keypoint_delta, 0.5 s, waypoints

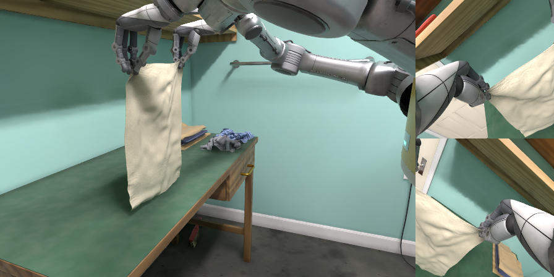R -85 -17 851, -32 94 12, -88 -34 32, 0, tips 18 48 133, 27 54 136, 6 50 135, -11 51 131. L -169 -6 644, -31 94 14, 86 34 -38, 0, tips 18 -45 134, 26 -56 136, 7 -53 136, -11 -51 131. Base. Camera 1171, 0 25 97, 100 1 0

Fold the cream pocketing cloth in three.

R505504497509503498500501501t505539476i491473485m500487492r500500500 L506505498502501498502502498t506460476i493527486m498515491r500499500 B500500500
